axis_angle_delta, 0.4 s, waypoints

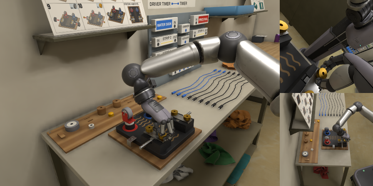R 399 -203 76, 0 0 -100, -94 33 0, 22, tips 13 22 104, 20 56 106, 6 56 105, -8 34 55. Base. Camera 247 249 426, 40 -82 -40, -91 -42 -5

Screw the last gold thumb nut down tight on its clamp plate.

position: 0.0 0.0 -0.1; rotation: 0.02 0.01 -1.00 24.3; gripper: 0.4; thumb: 0.0 0.9 -0.2; index: -0.1 -0.6 -0.1; middle: 0.0 -0.4 -0.1; ring: 0.0 0.0 -0.3
base: 0.0 0.0 0.0
